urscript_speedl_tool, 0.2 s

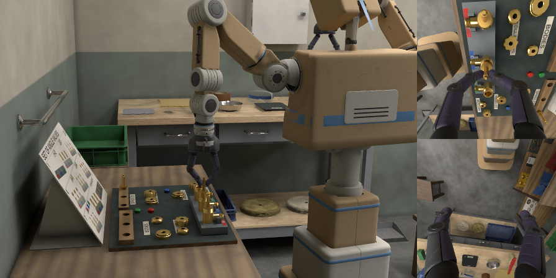R 468 156 2114, 0 100 0, -95 0 -30, 126, tips 0 -74 146, 0 74 147. L -11 480 1481, 0 100 0, -99 0 -15, 5, tips 0 10 146, 0 -11 146. Base. Camera 609, 0 23 97, 100 -1 0

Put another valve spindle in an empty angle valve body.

speedl(in_tool([0.000, 0.000, 0.000, 0.00, 0.00, 0.00]), a=5) # right
rq_move(0) # right
set_thumb([0.000, 0.000, 0.000]) # right
set_index([0.000, 0.000, 0.000]) # right
speedl(in_tool([0.000, 0.000, 0.025, 0.00, 0.00, 0.00]), a=5) # left
rq_move(255) # left
set_thumb([0.000, 0.000, 0.000]) # left
set_index([0.000, 0.000, 0.000]) # left
set_base([0.000, 0.000, 0.00])
